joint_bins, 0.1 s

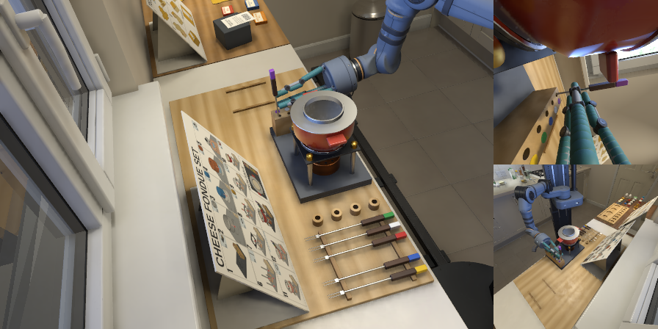R joints 87 -51 74 95 91 90 44, 628 -256 949, 90 40 -16, -8 51 86, 23. Torso joints 792. Base. Camera 487 617 1662, 20 -65 -73, -98 -16 -13

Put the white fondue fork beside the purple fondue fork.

133 128 126 132 122 130 125 45 128 128 128 128
